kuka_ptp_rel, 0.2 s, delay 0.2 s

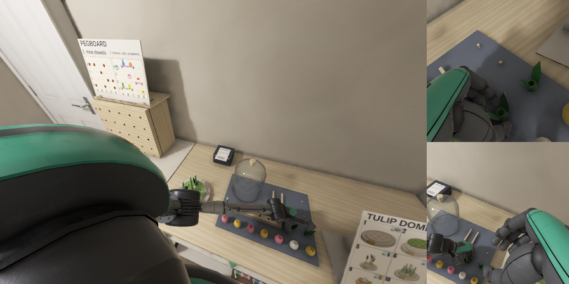R joints 54 65 -34 118 -87 74 -151, 420 -161 480, -18 38 -91, 91 42 -1, 30, tips 15 24 125, 21 69 126, 4 70 125, -12 70 122, -28 72 109. L joints 28 12 -56 67 15 -40 59, 488 -20 24, -8 -34 -94, -100 0 8, 13, tips 15 -27 124, 16 -66 125, 6 -44 75, -10 -40 67, -22 -39 59. Torso joints 422. Base. Head 42 38. Camera 66 58 714, 58 53 -62, 67 -74 0

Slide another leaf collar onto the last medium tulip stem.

R: GRIP(30.0)
L: PTP_REL {A1 -0.02, A2 0.03, A3 0.00, A4 0.05, A5 0.00, A6 0.00, A7 0.01}
L: GRIP(5.3)
L: SET_thumb({thumb_x 0.1, thumb_y -1.5, thumb_z 0.0})
L: SET_index({index_x 0.1, index_y 1.8, index_z 0.1})
